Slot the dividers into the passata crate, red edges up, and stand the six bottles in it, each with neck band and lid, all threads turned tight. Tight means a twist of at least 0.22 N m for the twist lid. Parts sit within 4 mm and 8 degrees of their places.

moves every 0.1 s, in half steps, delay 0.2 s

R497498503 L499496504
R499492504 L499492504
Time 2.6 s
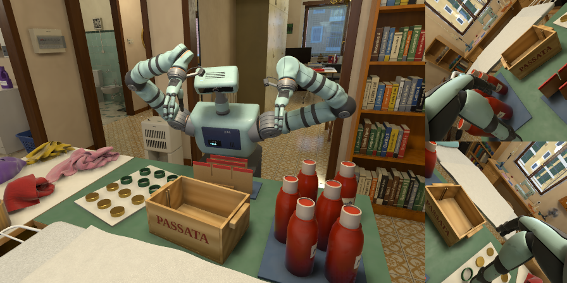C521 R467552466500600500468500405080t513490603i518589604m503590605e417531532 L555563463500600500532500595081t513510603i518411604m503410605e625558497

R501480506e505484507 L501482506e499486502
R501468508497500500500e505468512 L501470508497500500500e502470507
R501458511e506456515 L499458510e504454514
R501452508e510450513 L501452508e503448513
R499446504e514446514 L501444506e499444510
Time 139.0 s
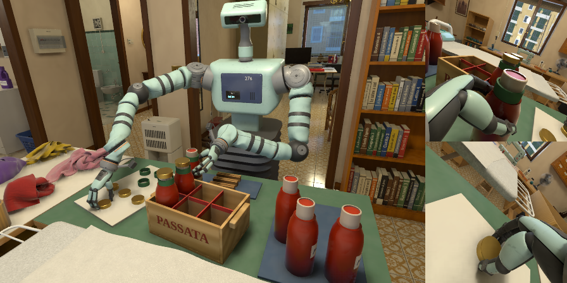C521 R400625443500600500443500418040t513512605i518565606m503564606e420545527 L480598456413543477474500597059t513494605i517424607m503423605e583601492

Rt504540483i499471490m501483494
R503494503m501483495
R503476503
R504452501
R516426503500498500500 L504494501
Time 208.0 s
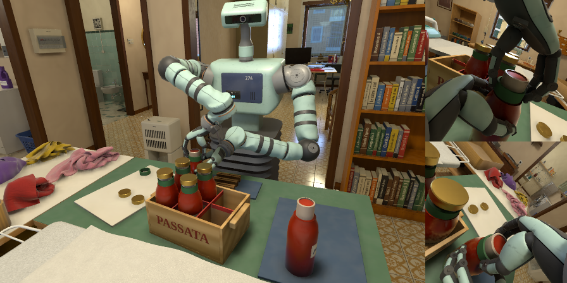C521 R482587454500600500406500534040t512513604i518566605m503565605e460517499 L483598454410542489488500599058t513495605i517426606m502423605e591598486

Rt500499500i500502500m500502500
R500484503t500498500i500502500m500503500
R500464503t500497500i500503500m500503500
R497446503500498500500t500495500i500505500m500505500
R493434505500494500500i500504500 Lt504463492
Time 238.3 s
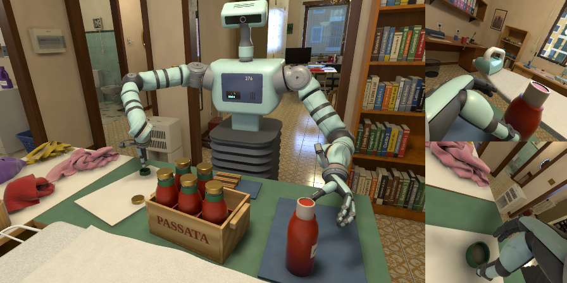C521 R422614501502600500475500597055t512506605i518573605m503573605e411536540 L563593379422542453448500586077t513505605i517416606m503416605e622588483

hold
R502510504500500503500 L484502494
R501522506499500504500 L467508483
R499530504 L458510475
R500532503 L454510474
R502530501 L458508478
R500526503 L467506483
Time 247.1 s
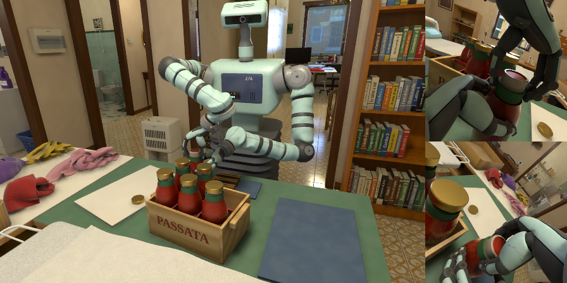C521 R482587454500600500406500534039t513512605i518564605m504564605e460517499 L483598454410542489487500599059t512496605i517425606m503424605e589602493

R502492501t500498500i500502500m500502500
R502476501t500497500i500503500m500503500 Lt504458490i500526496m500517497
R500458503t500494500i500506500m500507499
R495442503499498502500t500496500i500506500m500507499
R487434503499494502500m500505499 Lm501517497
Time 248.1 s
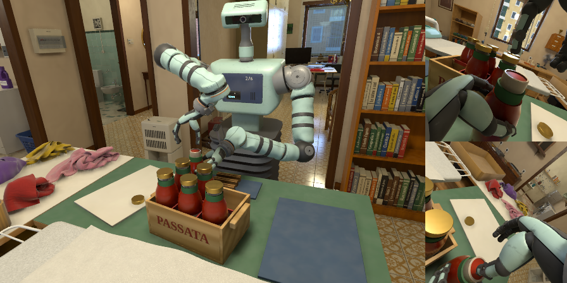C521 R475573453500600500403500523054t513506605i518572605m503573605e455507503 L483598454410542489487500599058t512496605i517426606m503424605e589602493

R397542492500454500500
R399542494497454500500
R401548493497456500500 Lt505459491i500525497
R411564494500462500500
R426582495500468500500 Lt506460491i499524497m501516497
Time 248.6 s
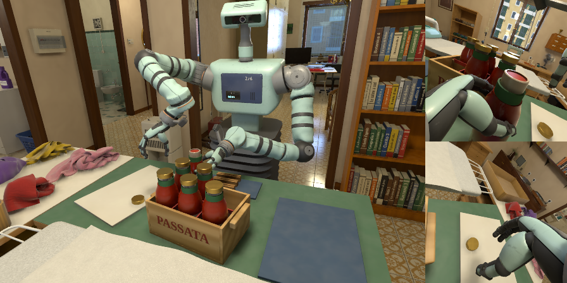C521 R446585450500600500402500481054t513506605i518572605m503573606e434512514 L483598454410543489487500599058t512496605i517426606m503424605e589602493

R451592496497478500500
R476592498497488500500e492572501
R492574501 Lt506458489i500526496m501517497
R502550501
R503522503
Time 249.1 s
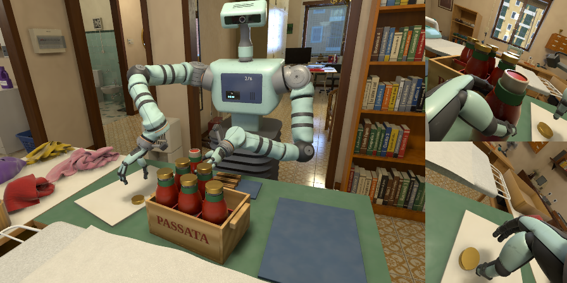C521 R429607448501600500410501456054t513506605i518572605m503573606e424528520 L483598454410543489487500599059t512496605i517426606m503424605e589602493

hold
Lt505459491i500525497m501516498
hold
Lt505461492i500523498m500515498
Lt505462492
R503496500 Lt504463493i500522498
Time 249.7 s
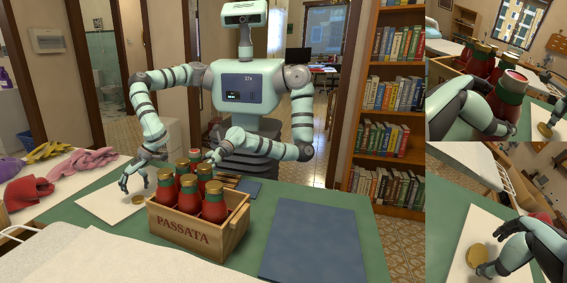C521 R429615448501600500410500456054t513506605i518572605m503573606e425533519 L483598454410543489487500599059t513496605i517426606m503424605e589602493

hold
Lt505462492i500523497
Lt505461491i500524497
Lt505459490i500525496m501516497
Lt505458489i500526496
R503508503
R503528503
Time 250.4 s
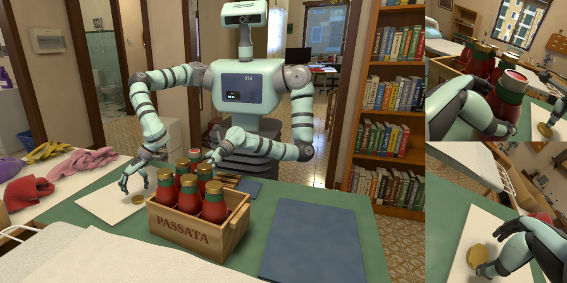C521 R429615448501600500410500456054t513506605i518572605m503573606e425533519 L483598454410543489487500599058t513496605i517426606m502424605e589602493

R502540504500500503500
R502542504 Lt504460491i499524497
R503530503
R503512503 Lt504462492i500523498m501515498
Lt504463493i500522498m501514498
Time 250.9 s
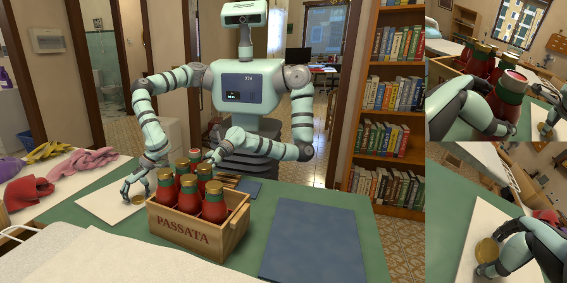C521 R429624448499600500410500456054t513506605i518572605m503573606e427538518 L483598454410543489487500599058t513496605i517426606m502424605e589602493

Lt504464493
Rm500499500
Rt500504500i500494500m500494500 Lt504463493
Rt500510500i500489500m500489500
R502496501500498500500t500511500i500488500m500488500 Lt504462492i500523497m501515498
Rt500511500i500495500m500495500
Rt500500499i499499500 Lt504459491i500525497m501516498
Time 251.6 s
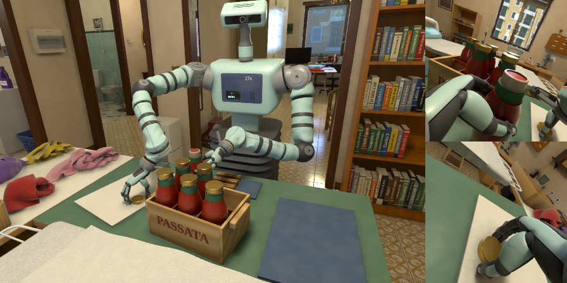C521 R429625448499600500410499456046t513509605i518567605m503568606e427540517 L483598454410543489487500599059t513496605i516426606m502424605e589602493

Rt501516497i499490498m500495498 Lt504458490i500526497
Rt502530491i499479494m500489496 Lm501516497
Rt504541485i499473491m501486495 Lt504457489
hold
Rt504540484i499471490m501484495 Lt504458490
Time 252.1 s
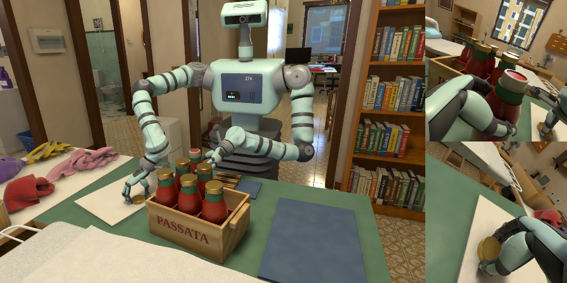C521 R429625448499600500410500456038t513512604i518564605m503564605e427540517 L483598454410543489487500599059t513496605i516426606m502424605e589602493

R502484501
R500464503500502500500 Lt504460491i500525497
R503436503
R506406502500498500500t504539485i499472491m501485496
R516386503500492500500t504538486i499473491m501486496 Lt504458490
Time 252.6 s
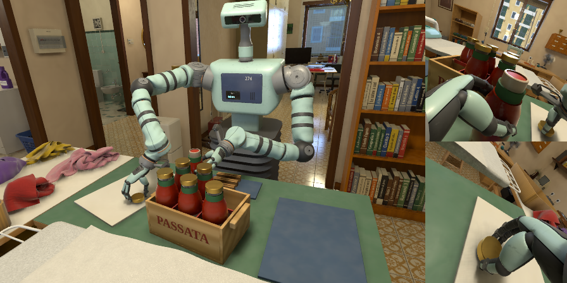C521 R429622448500600500410500456037t513513604i518563605m503563605e427537518 L483598454410543489487500599059t513496605i516426606m502424605e589602493

R532380506500486500500
R555390506500476500500t504536488i496475492 Li501526496
R576412509501464498500t504534489i496477493m499487496
R593434510503456500500t504533489e503468505
R603448511502452501500t504532490i498477493m500488496e507474498
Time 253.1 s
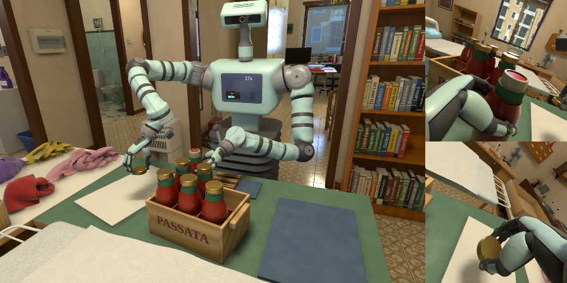C521 R436593449499600499416499446037t512513604i520563605m504563605e424518522 L483598454410543489487500599058t513496605i517426606m502424605e589602493

R608456512501448498500
R609456513501446498500
R606460513500450500500t503534489
R599464512501454498500
R580468510501462498500
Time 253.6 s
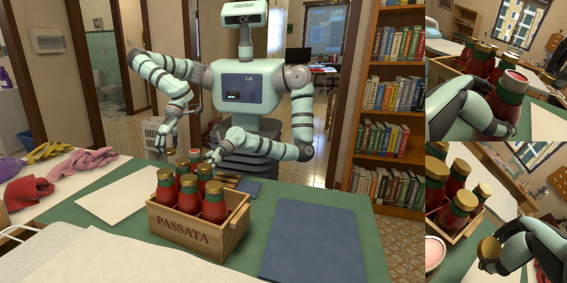C521 R463579452500600500449500414037t514513604i517563605m503563605e426509523 L483598454410543489487500599058t512496605i518426606m503424605e589602493

R555478506500472497500 Lt504460491i499524497
R535486505500482497500
Lt505461492i499523498m501515498
Rt501534489i500476493
hold
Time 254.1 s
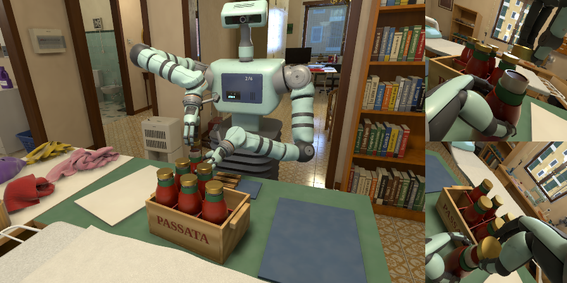C521 R482573454500600500477500403037t514513604i517563605m503563605e430506520 L483598454410542489487500599058t512496605i517426606m502424605e589602493

Lt505460491i500524497
Lt505459490i500526496m501516497
hold
hold
R500498503
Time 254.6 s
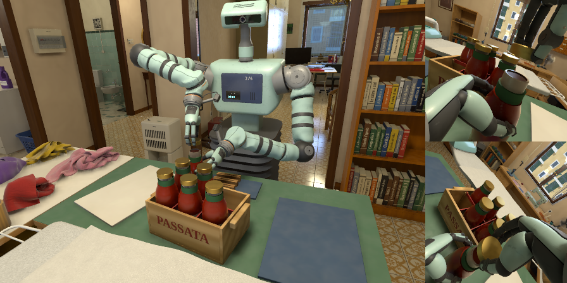C521 R482573454501600500478500402037t512513604i519563605m503563605e430506520 L483598454410542489487500599059t512496605i517426606m502424605e589602493

Li500524497
hold
Lt505460491m501515498
R502498504t505534489m501487496
R502512504497500500500
R503528503
R503528503497500500500
R500522503 Lt505458489i500526496m501516497
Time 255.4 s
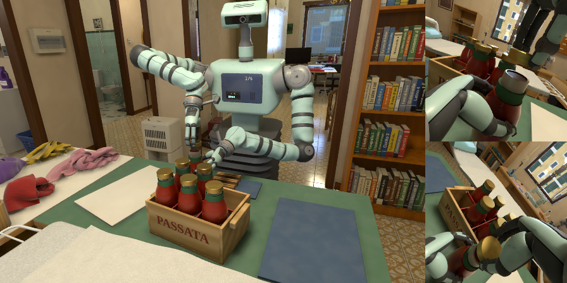C521 R482575454501600499478499402037t513513604i520563605m504563605e430507520 L483598454410542489487500599059t512496605i517426606m502424605e589602493

R500516503
R502512504
R503506503
Lt505459491i500524497
Lt505461491
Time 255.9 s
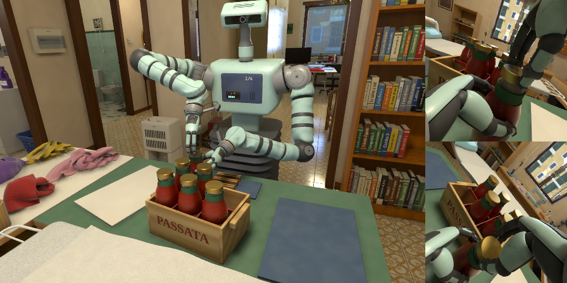C521 R482581454500600498478499402037t513513604i520563605m504563605e429511518 L483598454410543489487500599058t512496605i517426606m502424605e589602493

Lt504462492i500523497m501515498
R502498501500504500500 Lt504463493i500522498m501514498
R502498501500524500500 Lt504464493i500521498
R502498501500548500500
R503498503500574500500
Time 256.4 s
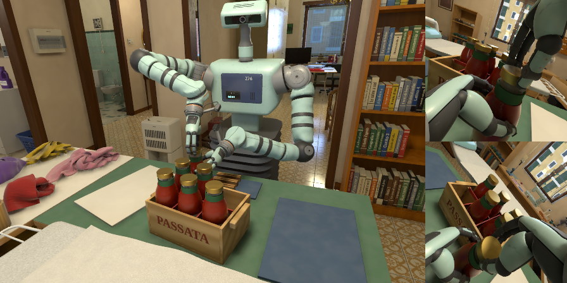C521 R482581454501600499474499403037t512513604i520563605m504563605e430511518 L483598454410542489487500599059t512496605i517426606m503424605e589602493

R504498501500594500500
R504498501499604502500 Lt504462493i500522498
R503498503500608503500t506534489
R502498501502608501500e572518461
R502500501500608500500 Lt504461491i500524497m501515497
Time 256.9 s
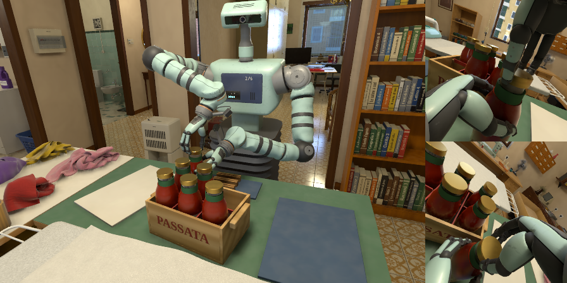C521 R482581454500600498413499451037t512513604i520563605m504563605e445508508 L483598454410542489487500599059t513496605i517426606m503424605e589602493

R500500503500608500500 Lt504458490i500526496m501516497
R500498503500608500500
R502500501500608500500 Lm501517497
R502500501499608502500 Lt504458489
R500498503499608502500e519546490
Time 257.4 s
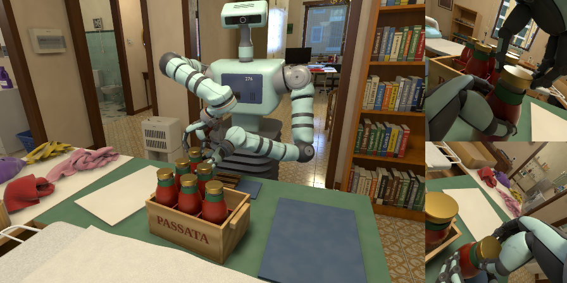C521 R482581454499600500413499550037t513513604i520563605m504563605e462514499 L483598454410542489487500599058t513496605i517426606m503424605e589603493

R499500504500608500500
R499500504498608499500
R499498504498606499500
R499500504500606500500 Lt504459490m501516497
R499500504500608500500 Lt503460491i500525497
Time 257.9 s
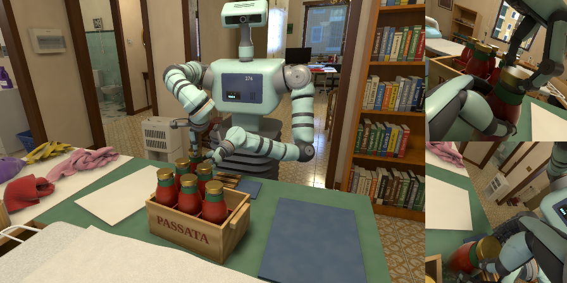C521 R482582454499600501498499600037t514513604i520563605m504563605e464525497 L483598454410542489487500599058t513496605i517426606m503424605e589602493

R499500504498608499500
R497500503498608499500m500488497 Lt504462492i500523497m501515498
R497498503498608499500
R499498502498608499500
R500498503498604499500 Lt504463493i499522498
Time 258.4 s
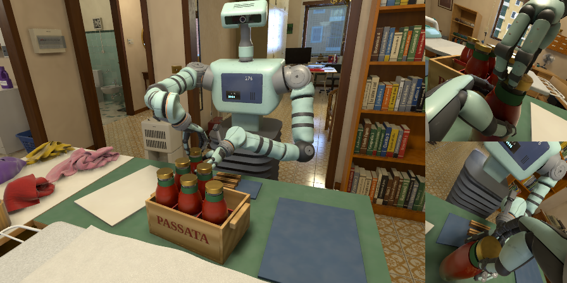C521 R482582454500600502584499554037t514513604i520563605m504563605e445543505 L483598454410543489488500599059t512496605i518426606m503424605e589602493

R500498503498596499500
R500498503498576499500t505533490i497477493 Lt505464493
R500498500498556499500 Lt506463492i500523497
R500498500500544500500t508532490i497479493 Lt506460491i500526497m501517497
R500498500500536500500 Lt505459490i500527496m501518497
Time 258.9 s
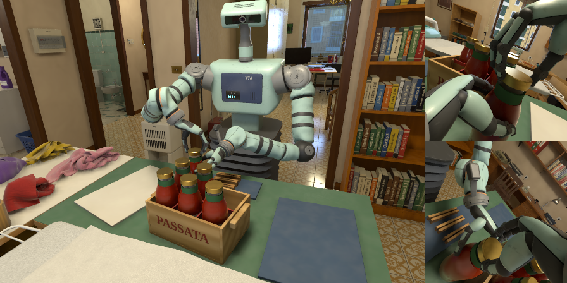C521 R482582454502600501596499473037t510513604i520562605m504564606e434564520 L483598454410542489488500599059t512495605i517425606m503423606e589602493

R500498500497522500500t512531491i497480494
Li499527496
hold
hold
Rt506517497i499490498m500494498
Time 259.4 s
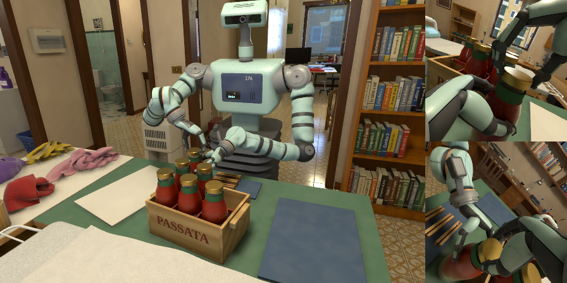C521 R482582454503600500589498454037t510513604i518562605m504564606e434569524 L482598454410542490489499599058t513495605i517425606m504423606e589602492

R500496500t499500500i501500500m501500500
R500496500500502503500t499499500i500501500m500501500
Rt500499500i500502500m500501500 L502496501
R502496501t501499500i499502500m500502500
R502494501t501498500i500502500m500503500
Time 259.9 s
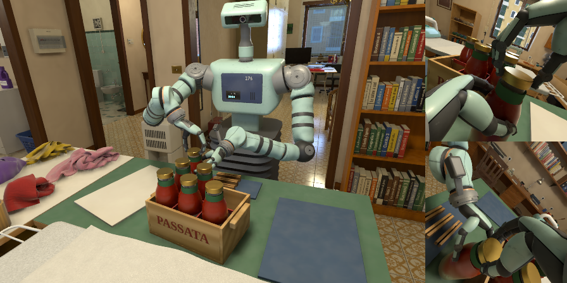C521 R482582454502600500588499453041t509510604i519563605m505565606e434569523 L483598454410543489488500599058t513495605i517425606m503424605e589602492

R502480501t502493500i499508500m500508500
R499466502t502494500i499511500m499507500
R490464499t502497500i499508500m499504500
R474464494t502500500i500502500
R446464484
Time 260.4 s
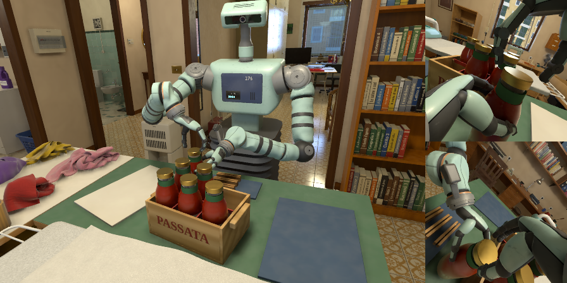C521 R481577454501600500588499453055t511505604i518573605m504573606e433566522 L483598454410543489487500599058t513495605i517426606m503424605e589602493

R421462476t501501500i500498500 L502494501
R401460472500500503500 L502482501
R393458468 L502468501
R399460471 L506462499
R411464475 L515464497t507460491i500525497m500517497
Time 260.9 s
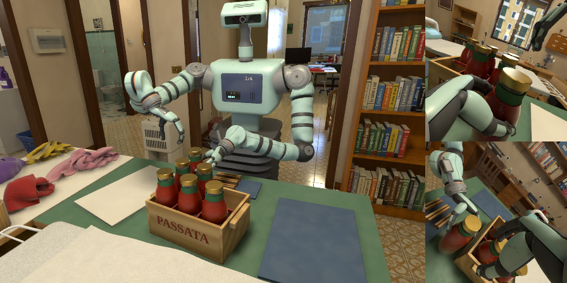C521 R461568447501600501588500453054t512505604i518573605m504573606e428555521 L483597454410543489487500599058t511495605i517426606m503424605e589602493

R433472483499500504500 L530460489499498502500e514492483
R459480489 L548452477499496502500e525488479
R481490495 L561444467500496500500e535486477
L575438461500494500500e543482473
L580434457499492502500e549478473
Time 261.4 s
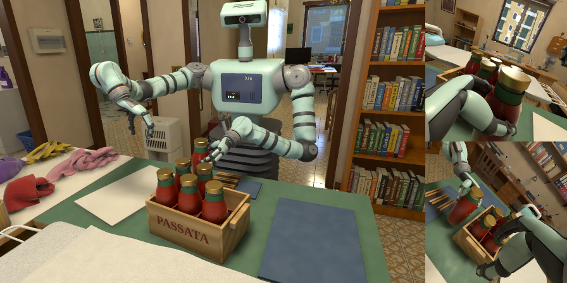C521 R441561442500600501589500454054t512506604i517573605m504573606e427541518 L490586450410542487486500599058t513495605i516426606m502424605e591601490

L581434456499492502500e550474471
L578436456498494499500e547472472
L568442455498494499500t504461491i501524497m501516497e541470472
L545454452499494502500e527470471
R502496504 L524466447499494502500e510472469
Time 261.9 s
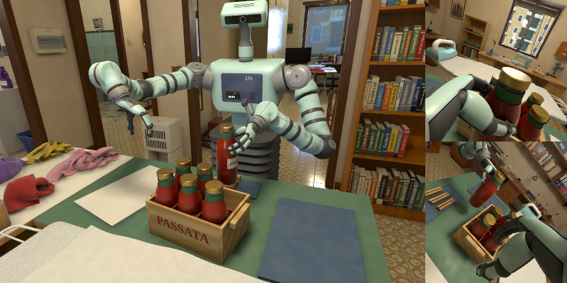C521 R441561441499600500588501453054t512506604i517573605m504573606e427540518 L511570437411543482480500598058t513496605i516426606m502424605e604595483

L501478436500494500500e491474467
L483484426500494500500e474474465
L476490428e467478467
L476492438497496500500e469480472
L480494455497496500500e474484478
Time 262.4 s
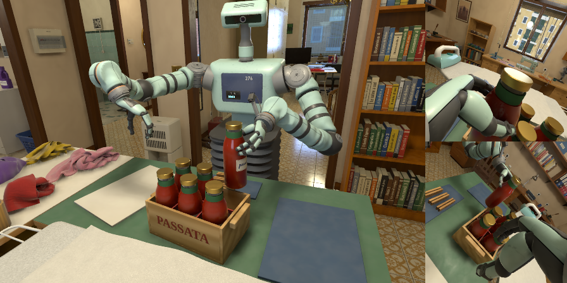C521 R441561441499600500588501453054t512506604i517573605m504573606e427540518 L513565418412542478475500597058t511495605i517426606m502424605e606587474

L487494471e480488486
L495494488500498500500t507462492m501516498e488494493
Le494496495
hold
hold
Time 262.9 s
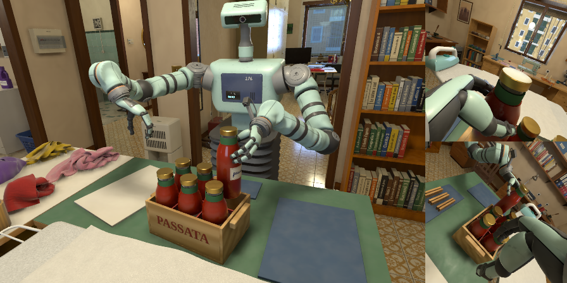C521 R441561441499600500588501453054t512506604i518573605m504573606e427540518 L509565408413542476473501596058t512496605i517426606m502424605e600583469

hold
hold
hold
L503492505
hold
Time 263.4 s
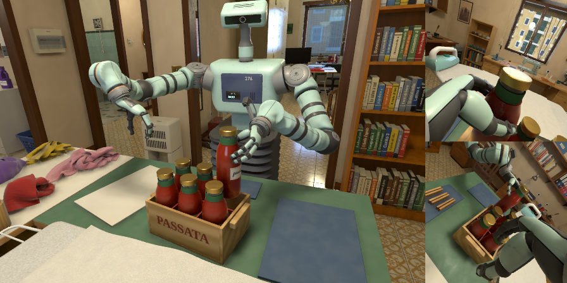C521 R441561441499600500588501453054t512506604i517573605m504573606e427540518 L509565408413542475473501596058t513496605i517426606m502424605e600583469

hold
hold
L503512505
L505528507t505461491
L505532507
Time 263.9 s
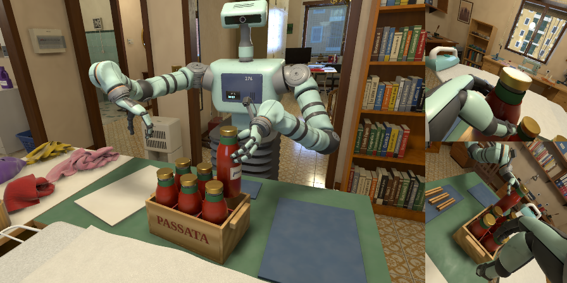C521 R441561441499600500588501453054t512506604i518573605m504573606e427540518 L509565409413542475473501596058t513496605i517426606m502424605e600583469

L503528505
L502514504
hold
hold
hold
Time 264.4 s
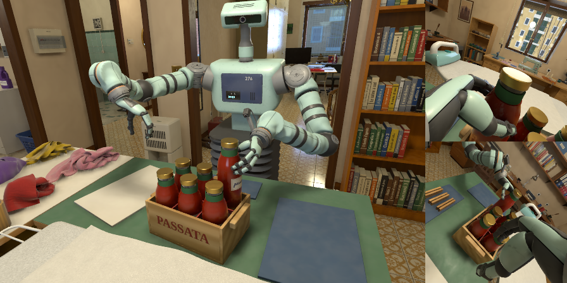C521 R441561441499600500588501453054t512506604i517573605m504573606e427540518 L509573409413542475473501596058t512496605i517426606m502424605e601587473

L503508503e504500501
L503526503e505506507
L503544503e503514515
L500556503e502518520
L500560503e502518520
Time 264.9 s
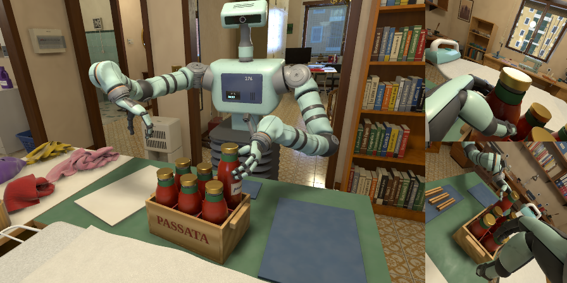C521 R441561441499600500588501453054t512506604i517573605m504573606e427540518 L509578409413542476473501596058t513496605i517426606m502424605e602588474

L502556504e500516518
L503540503e498510514
L502526504e498506509
L502514504e497504503
L502506504e497502500
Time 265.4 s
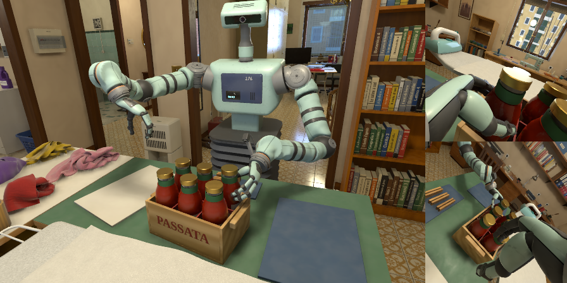C521 R441561441499600500588501453054t512506604i517573605m504573606e427540518 L509594409413542475473501596058t512495605i517426606m502424605e603593480

R502496504 Le497500500
hold
hold
L502498501t503470496i499518499m501512499
Lt501490500i500506500m500504500
Lt499500500i500499500m500499500
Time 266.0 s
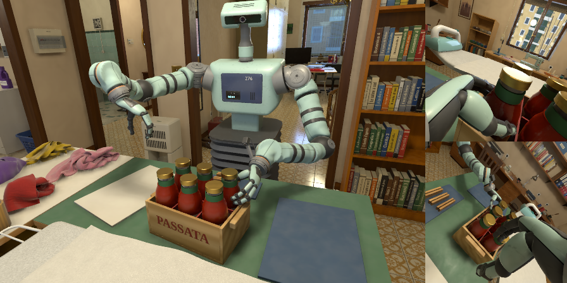C521 R441561441499600500588501453054t512506604i517573605m504573606e427540518 L509596409413542475473501596058t513496605i517426606m502424605e603594481

Lt500501500
Lt500501500i500498500m500498500
Lt500501500i500498500m500497500
Lt500505499i500494500m500494500
Lt500511499i500490500m500491500
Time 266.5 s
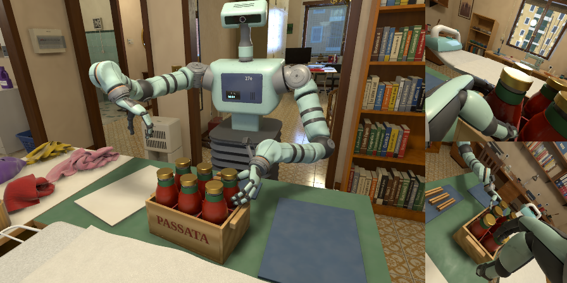C521 R441561441499600500588501453054t512506604i518573605m504573606e427540518 L509596409413542475473501596064t513499605i517424606m502422605e603594481

Lt500508500m501494500
L500496503t500502500i500497500m501498500
Li500502500m501502499
hold
Lt500499500m500502500
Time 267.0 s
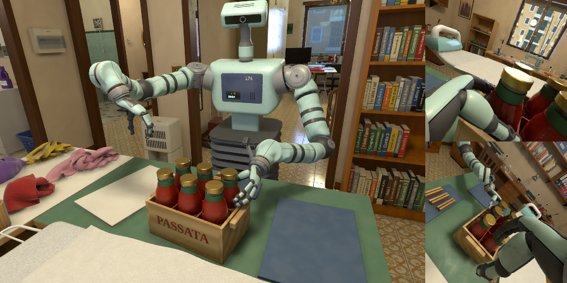C521 R441561441499600500588501453054t512506604i517573605m504573606e427540518 L509597409413542475473501596081t513508604i517414605m503414606e603594481

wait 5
L502498501
hold
L502496501
hold
L503494503
L518480507
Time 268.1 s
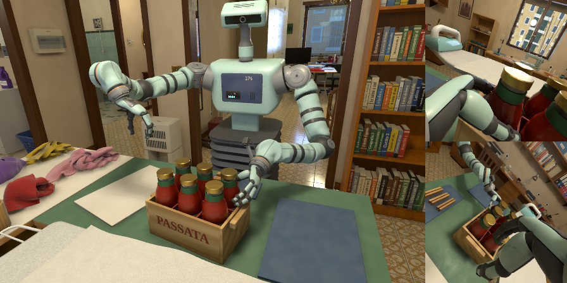C521 R441561441499600500588501453054t512506604i517573605m504573606e427540518 L509597409413542475473501596076t513505604i517417605m503417605e603594481

L535464511
L550450515e548482496
L561438517e559474495
L569428521e564470496
L569424521e564464496
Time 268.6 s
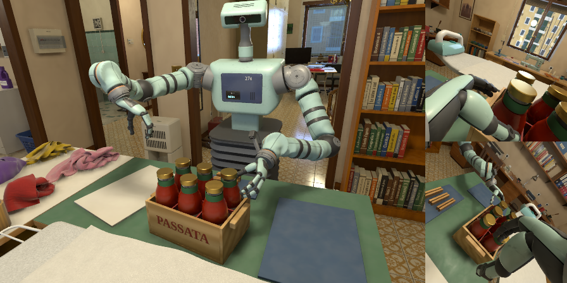C521 R441561441499600500588501453054t512506604i517573605m504573606e427540518 L516590411413542475473501596076t513505604i517417605m503417605e610592481

L553438518e551468495
L535456511e532476496
L518476507e517486496
L505490504
hold
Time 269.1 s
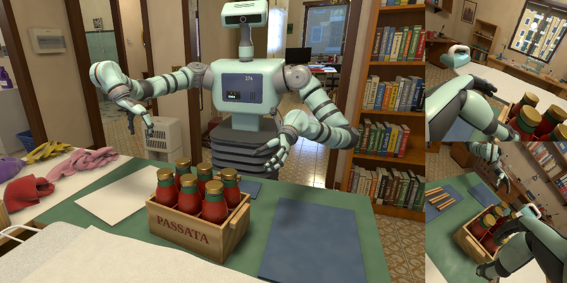C521 R441561441499600500588501453054t512506604i517573605m504573606e427540518 L532574415413542475473501596076t513505604i517417605m503417605e624584481

hold
hold
hold
hold
hold
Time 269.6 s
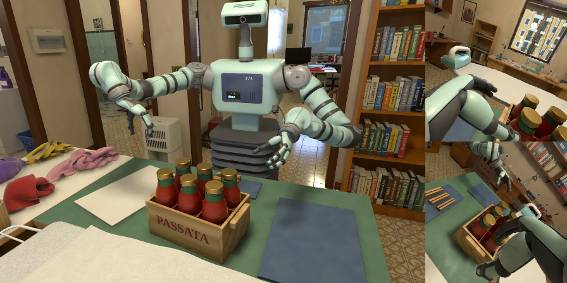C521 R441561441499600500588501453054t512506604i517573605m504573606e427540518 L532573415413542475473501596076t513505604i517417605m503417605e625583480

hold
hold
hold
hold
hold
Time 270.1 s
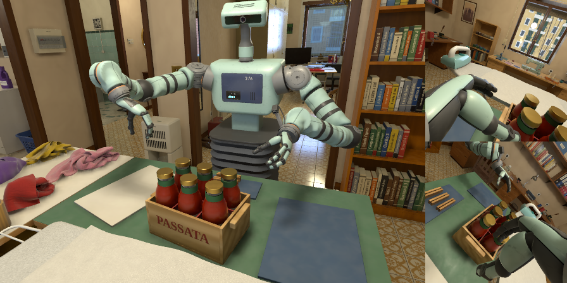C521 R441561441499600500588501453054t512506604i517573605m504573606e427540518 L532573415413542475473501596076t513505604i517417605m503417605e625583480

done
